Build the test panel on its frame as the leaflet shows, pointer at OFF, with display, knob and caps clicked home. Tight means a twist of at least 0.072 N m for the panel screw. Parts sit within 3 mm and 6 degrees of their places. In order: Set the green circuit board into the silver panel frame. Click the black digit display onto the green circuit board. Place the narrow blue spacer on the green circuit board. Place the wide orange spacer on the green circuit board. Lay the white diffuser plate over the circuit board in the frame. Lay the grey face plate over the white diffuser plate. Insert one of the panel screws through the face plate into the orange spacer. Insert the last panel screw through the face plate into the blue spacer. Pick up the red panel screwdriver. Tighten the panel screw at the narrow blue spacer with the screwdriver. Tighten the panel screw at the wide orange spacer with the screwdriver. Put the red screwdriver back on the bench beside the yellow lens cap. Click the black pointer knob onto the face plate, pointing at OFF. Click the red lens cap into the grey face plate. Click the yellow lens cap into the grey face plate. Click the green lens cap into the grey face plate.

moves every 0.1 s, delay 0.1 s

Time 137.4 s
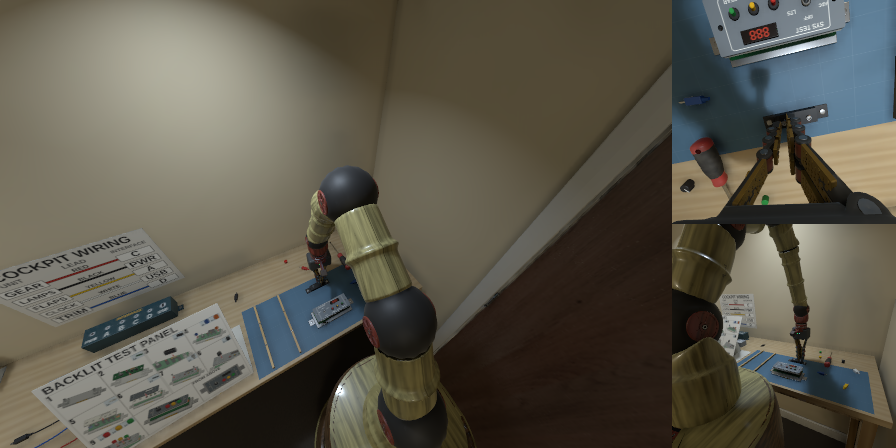C545 R485722384500600500405501468008e507565330

hold
hold
R501487499
R501474499
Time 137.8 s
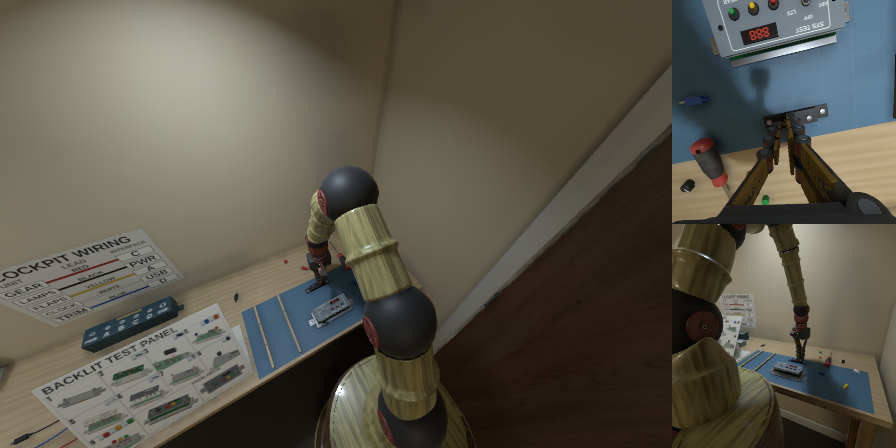C545 R485722384500600500405501468008e507565330

R504459497500503501500
R511456490500510501500
R525466478500527500500
R540483464499542500500
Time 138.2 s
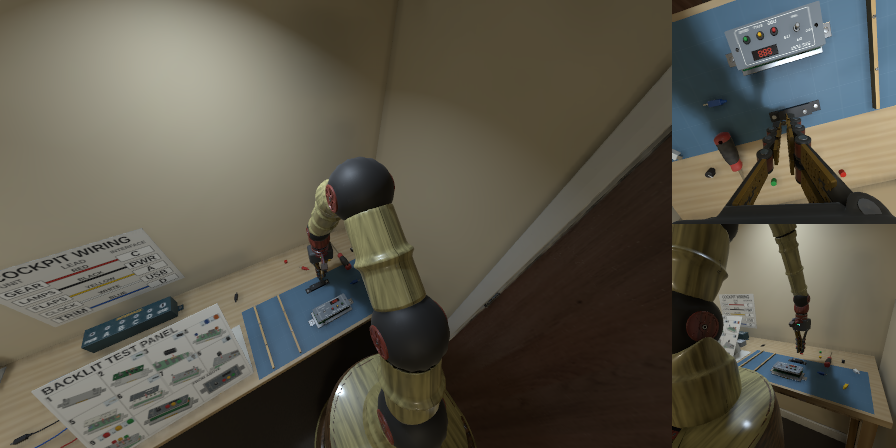C545 R487707381499600501403500477008e512556322

R549495457499551500500
R549498457499553500500
R543503462499547500500
R534508469499537499500
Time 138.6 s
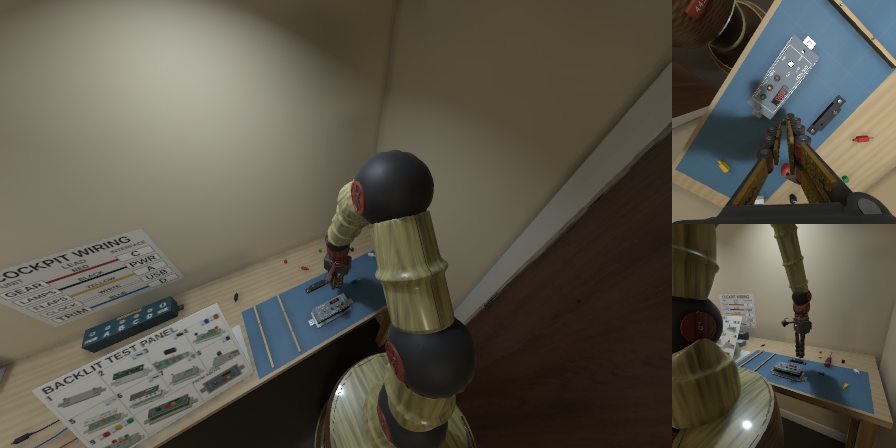C545 R504705365499600501410499544008e521548312

R520513482499522499500
R508514493
R501510499
R500504500
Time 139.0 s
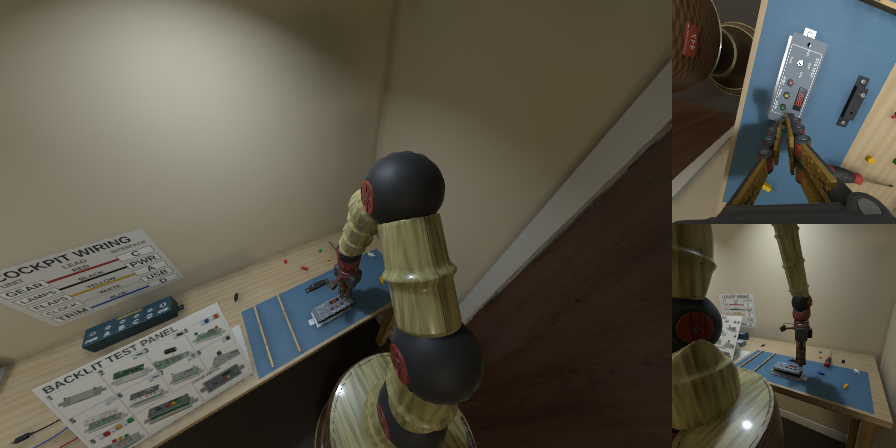C545 R511710360500600500425500566008e524548311

hold
hold
hold
hold
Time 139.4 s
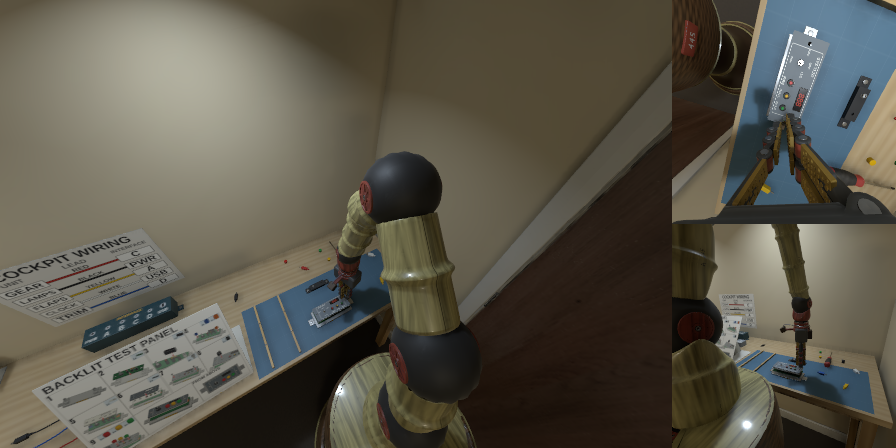C545 R511711359500600500425500566008e524549312

hold
R500499499
hold
hold
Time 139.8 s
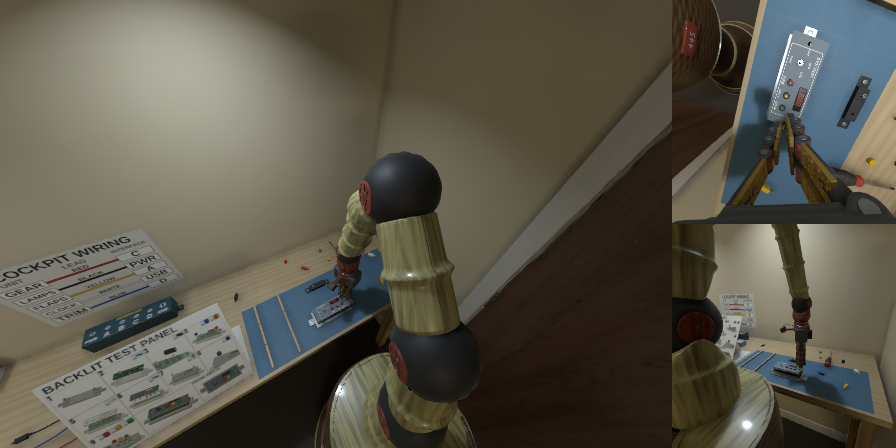C545 R511711359500600500425500566008e524549312

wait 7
R501500499
R501503499
R501505499
R501506500
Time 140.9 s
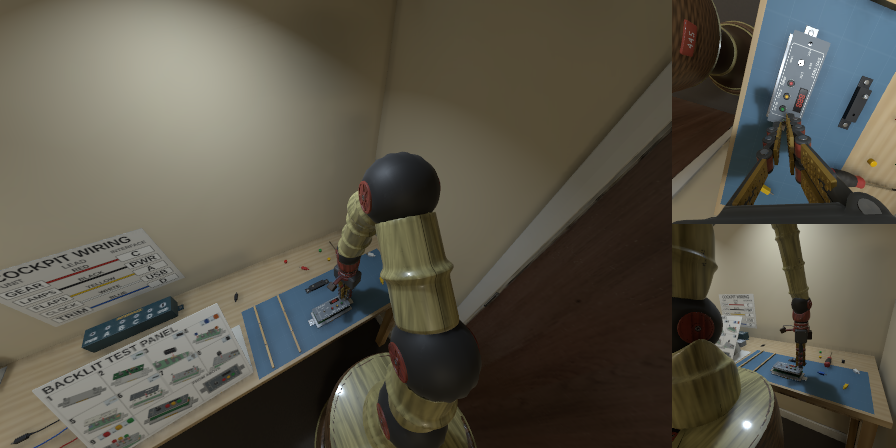C545 R511712359500600500425500566008e524549313

R501504500
R501502500
hold
hold
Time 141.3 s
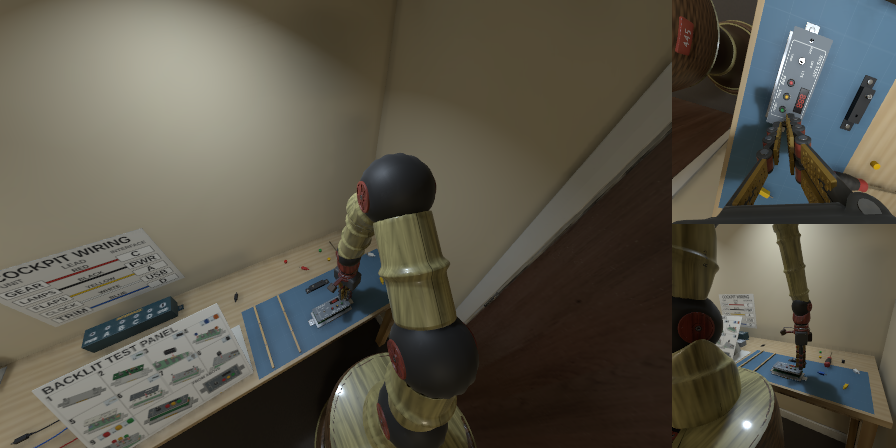C545 R511714359500600500425500566008e523551315

hold
R500499499
R500500499
R501502499
R501502499500502500500
R501501499500510500500
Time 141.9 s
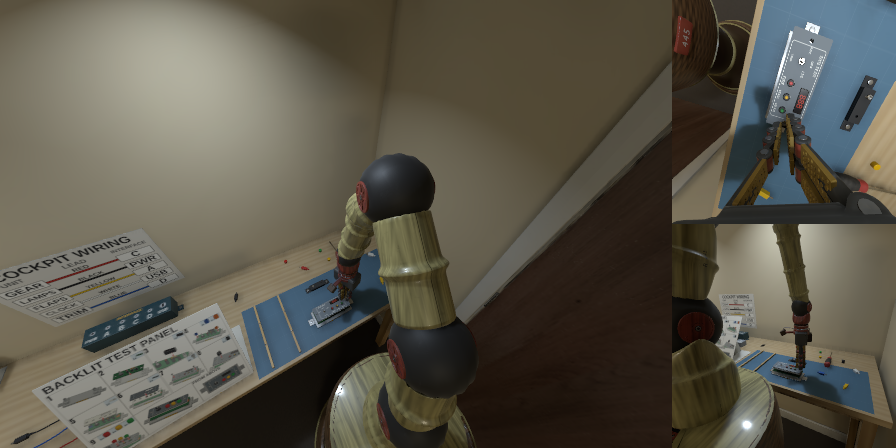C545 R511714359500600500425500566008e523551315

R502501498500520500500
R502501497500534500500
R502501497500543500500
R502500497500545500500
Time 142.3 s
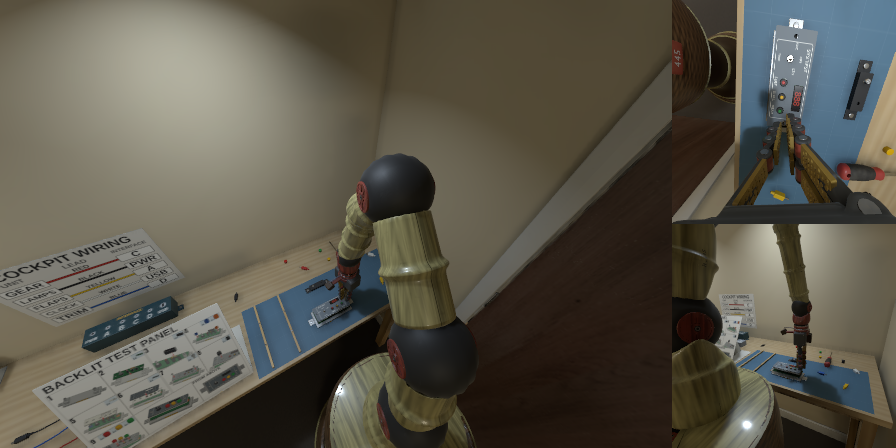C545 R511714359500600500444500583008e523551315

R501500497500539500500
R501498498500525500500
R501496499
hold
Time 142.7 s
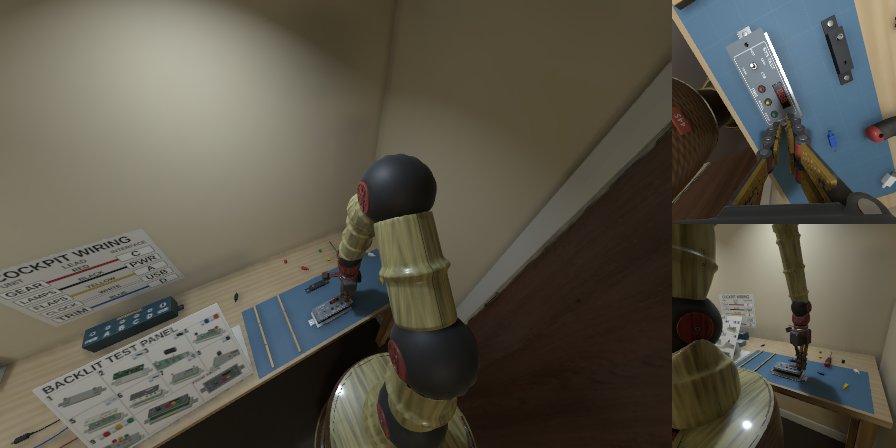C545 R512714358500600500492500600008e523551315

hold
R501496499500500500508
hold
hold
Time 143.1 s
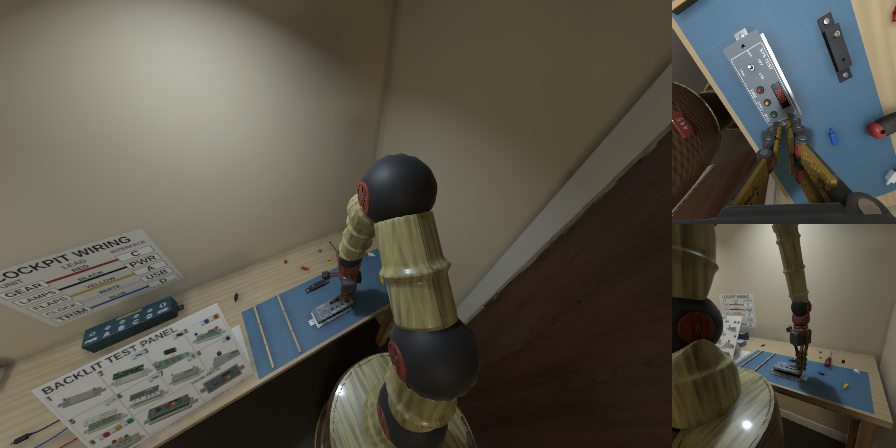C545 R512714358500600500493500600008e524551314

hold
hold
hold
R500498499
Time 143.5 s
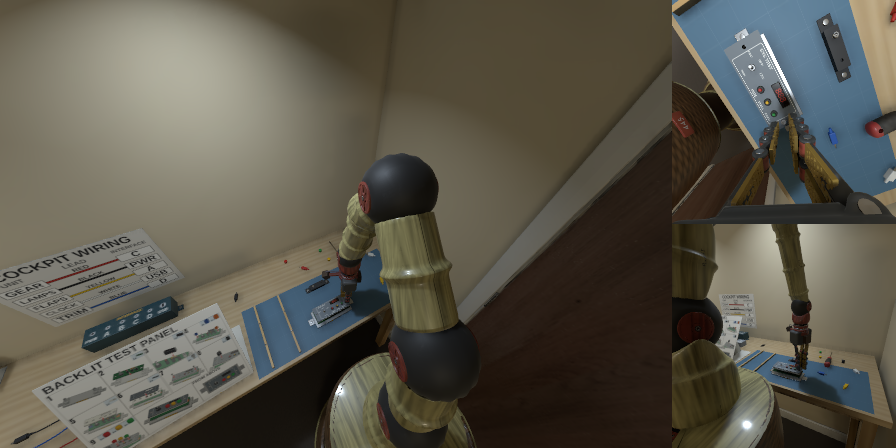C545 R512713358500600500493500600016e524550314

R499490500
R496481502500499500500
R482480510501494500500
R465485520500489500500
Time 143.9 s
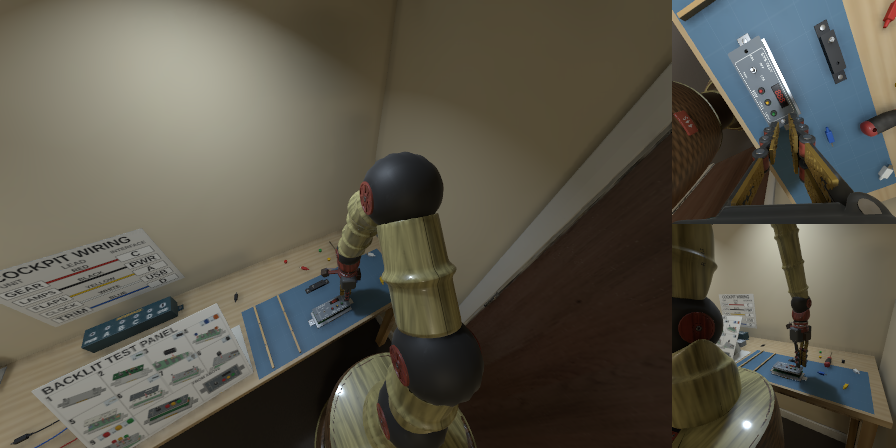C545 R511709359500600500492500600016e524549311

R452493528500486500500
R447498531500485500500
R448499529500485501500
R452500527500486501500
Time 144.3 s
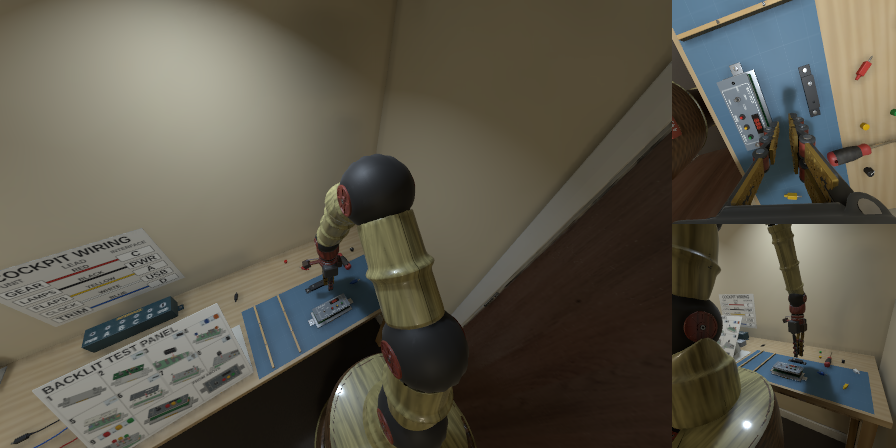C545 R492707370501600500473500596016e516551314

R462506521500489501500
R474513515500492501500
R487516507
R497514502501498501500
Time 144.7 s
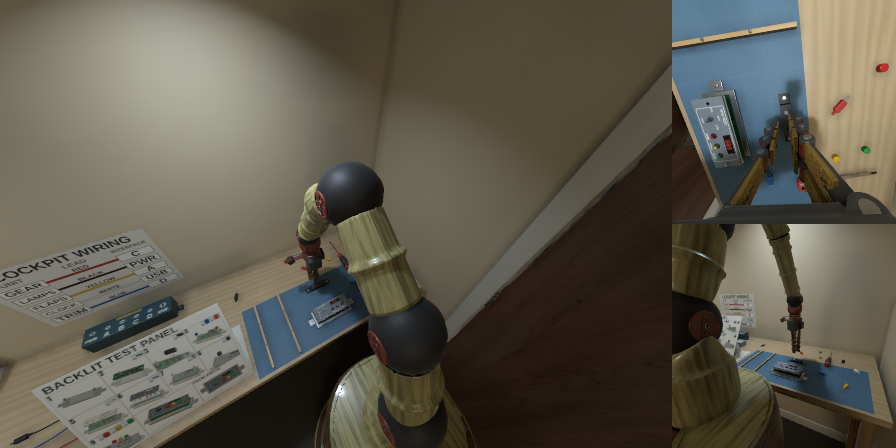C545 R478710378501600499460501592016e507557321

R501508499
hold
R501498500
hold
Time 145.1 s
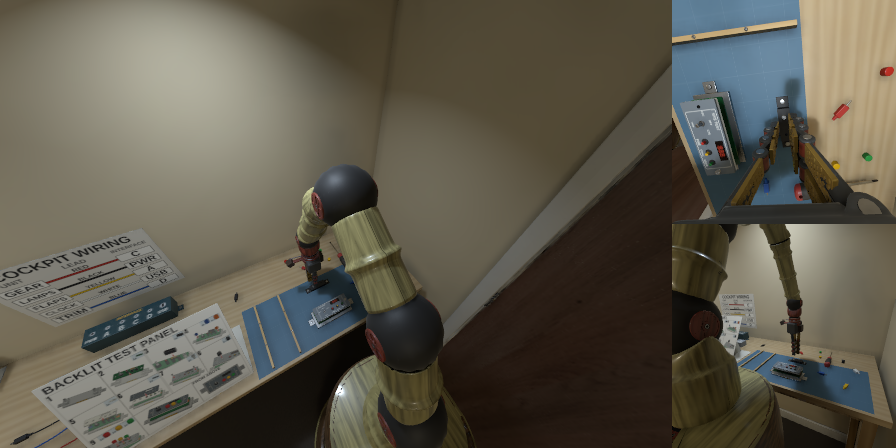C545 R477714378500600500459500591016e506560323

hold
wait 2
R502498499
hold
R502498500
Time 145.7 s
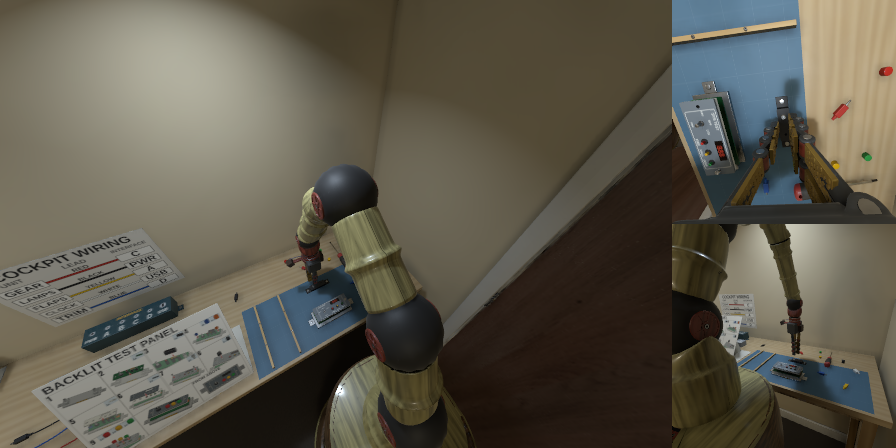C545 R477714378500600500459500591016e506560323

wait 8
R501498499500500500503
hold
R502501499
R502508499
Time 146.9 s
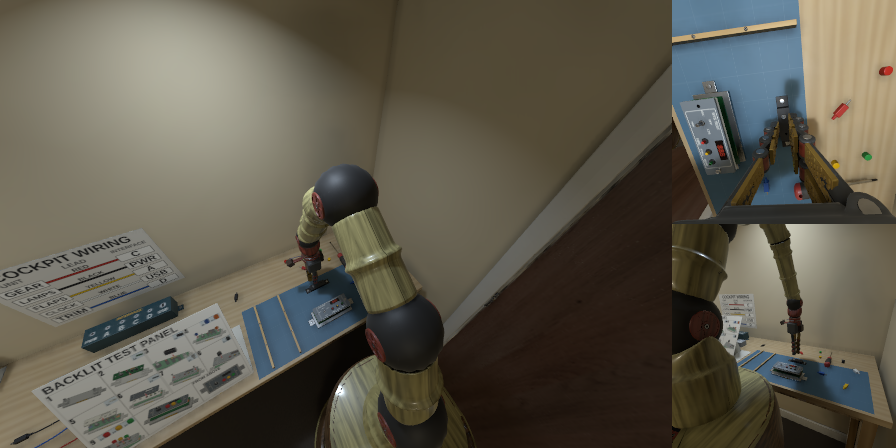C545 R478713378500600500459500591016e506560323

R502514499
R501516499
R501514499
R501510499
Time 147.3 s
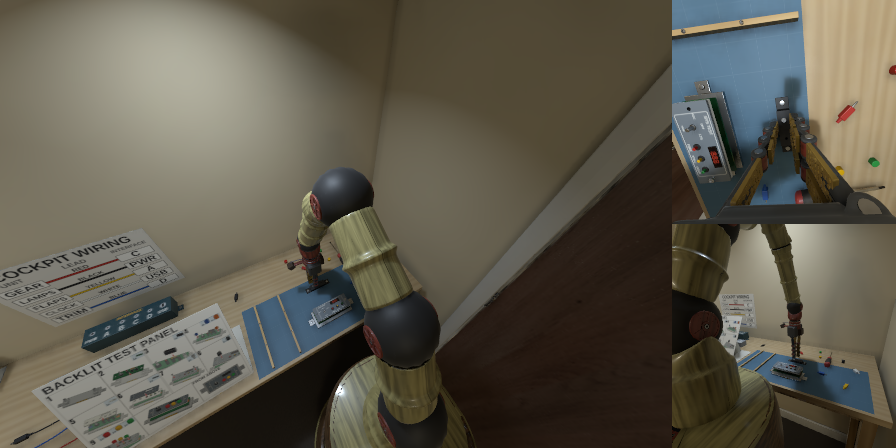C545 R478719378501600500459500591019e504563325

R502505499
R502501499
hold
hold
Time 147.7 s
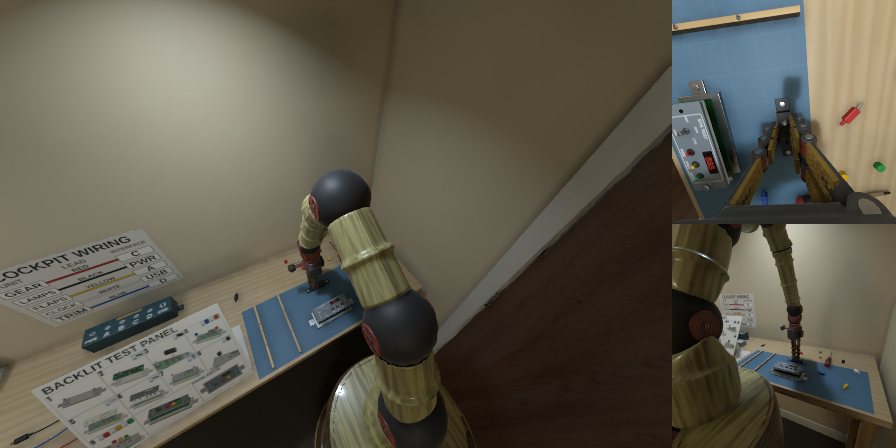C545 R478722378500600500459500591019e504565327

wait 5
R501498500500500501488
hold
hold
hold
